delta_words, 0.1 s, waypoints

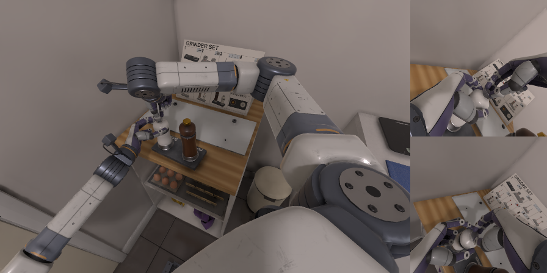R -166 382 458, -1 100 0, -8 0 100, 10, tips 12 37 124, 24 59 126, 6 63 129, -10 40 66, -21 39 59. L -169 423 456, 82 9 57, 57 1 -82, 45, tips 15 -14 124, 24 -72 126, 7 -77 125, -10 -43 56, -22 -42 51. Base. Head -37 47. Camera 1418, 0 73 68, 100 0 0

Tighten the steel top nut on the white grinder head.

R left 2 up 4 away 1 cw 9 tipright 1 close 1t506499500i500499500m500497497r500500501l501500500 L left 1 down 4 away 1 tipnear 1 close 14t503470493i497512498m499518495r500501500l501501500 B500500500 E498501
